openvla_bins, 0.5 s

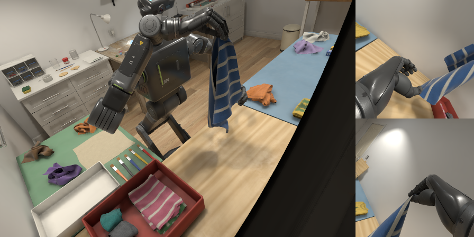R 142 -264 643, 85 42 33, 53 -63 -57, 0, tips 15 42 126, 26 49 125, 4 49 126, -12 47 122, -27 49 109. L 275 -99 1010, -46 67 -58, -86 -20 46, 46, tips 14 -17 124, 21 -77 125, 4 -77 125, -12 -78 122, -27 -80 109. Base. Camera 1619, -17 -75 -64

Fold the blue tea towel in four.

128 128 128 128 128 128 0 128 128 128 128 128 128 128 128 128 128 128 128 128 128 128 128 128 128 128 128 128 122 128 128 128 128 128 128 128 128 128 128 128 128 128 128 128 128 128 128
